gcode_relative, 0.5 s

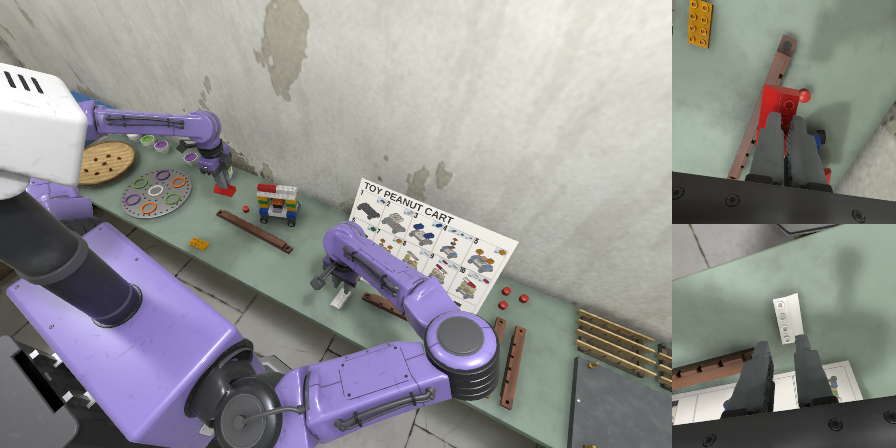R 413 -154 107, 0 0 -100, -3 100 0, 23. L 458 335 174, -1 1 -100, 95 30 -1, 9. Base. Camera 80 -372 896, 49 36 -79, 58 -81 0

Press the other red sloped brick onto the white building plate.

T2 G91 G1 X75.8 Y-110.9 Z16.8 A-0.3 B0.0 C6.6 S0.0
